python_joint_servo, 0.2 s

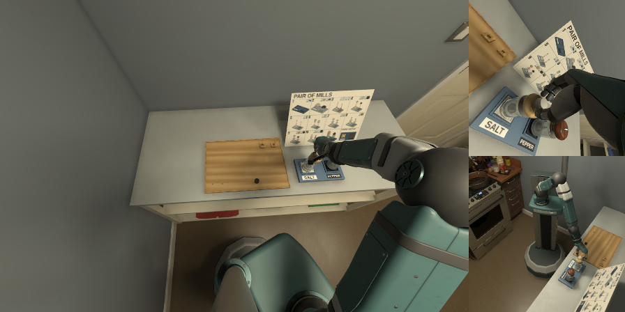R joints -42 40 108 -8 -23, 493 392 182, 22 -12 -97, 50 87 0, 28, tips 15 25 125, 24 68 125, 7 69 125. Torso joints 772. Base. Head 62 62. Camera -30 230 885, 22 42 -88, 88 -47 0
arm.servo_j([-0.735, 0.702, 1.892, -0.142, -0.401])
arm.gripper.move(0.028)
arm.move_thumb(0.015, 0.025, 0.125)
arm.move_index(0.024, 0.068, 0.125)
arm.move_middle(0.007, 0.069, 0.125)
torso.move(0.772)
base.move(0.000, 0.000, 0.000)
head.move(1.083, 1.081)

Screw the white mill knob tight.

arm.servo_j([-0.748, 0.701, 1.923, -0.213, -0.579])
arm.gripper.move(0.029)
